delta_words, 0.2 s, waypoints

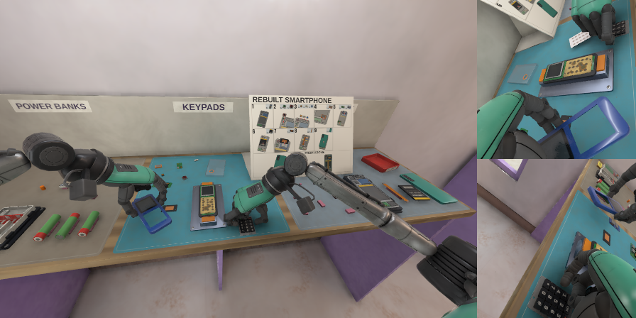R 45 418 300, 0 100 1, -99 0 -16, 28, tips 16 17 107, 16 77 107, 6 43 71, -10 41 61, -22 40 55. L -209 356 303, 0 100 0, -71 0 -70, 47, tips 15 -15 124, 23 -76 126, 7 -76 126, -10 -43 56, -22 -42 51. Base. Camera 414, 3 55 83, 100 -6 0

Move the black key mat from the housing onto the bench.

R up 11 close 1t500500500i500500500m500500502r500500502l500500502 L right 1 cw 1 close 16t501480496i499510498m500509498r500500500l500500500 B501500500
